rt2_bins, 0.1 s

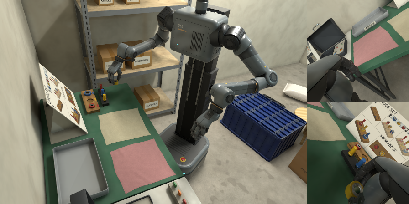R 356 -397 81, 0 -1 -100, 100 -2 0, 32, tips 17 22 123, 26 71 124, 6 70 124, -13 40 58. L 448 310 130, 1 0 -100, -98 21 -1, 56, tips 17 -11 124, 27 -82 125, 6 -83 125, -13 -40 67. Base. Camera 1216 589 915, -63 -47 -62, -63 77 5

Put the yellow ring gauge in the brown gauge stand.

0 142 127 134 129 128 126 211 128 128 128 128 128 128 128 128 128 128 128 128 128 128 128 128 128 128 107 128 128 128 128 128 128 128 128 128 128 128 128 128 128 128
